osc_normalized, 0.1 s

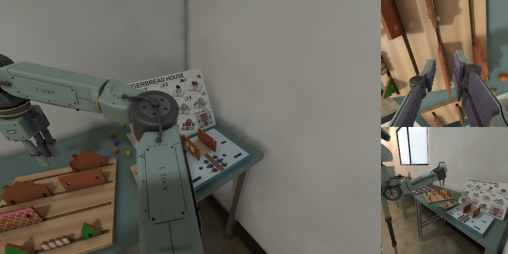R 699 305 174, 0 -1 -100, 99 -13 0, 25. Base. Camera 242 -20 538, 80 -19 -57, -23 -97 0

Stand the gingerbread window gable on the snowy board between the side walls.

[-0.026, 0.150, -0.012, 0.002, 0.001, 0.071, 0.59, 0.000, 0.000, 0.000]
